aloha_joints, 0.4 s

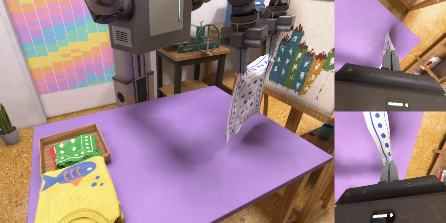R joints 120 22 -113 105 -62 20 -95, 531 -129 1122, 9 14 -99, 100 -2 9, 1. L joints 120 13 -113 99 -70 22 84, 534 110 1123, 9 0 -100, 100 -1 9, 2. Torso joints 791. Base. Camera 751 -720 1335, -56 65 -52, 76 65 0
[2.101, 0.231, -1.967, 1.731, -1.218, 0.380, 1.471, 0.02, 2.103, 0.381, -1.978, 1.825, -1.090, 0.357, -1.650, 0.01, 0.791, 0.000, 0.000, 0.000]

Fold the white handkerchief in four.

[2.111, 0.236, -1.954, 1.750, -1.226, 0.388, 1.485, 0.00, 2.115, 0.386, -1.975, 1.832, -1.099, 0.371, -1.660, 0.00, 0.791, 0.000, 0.000, 0.000]
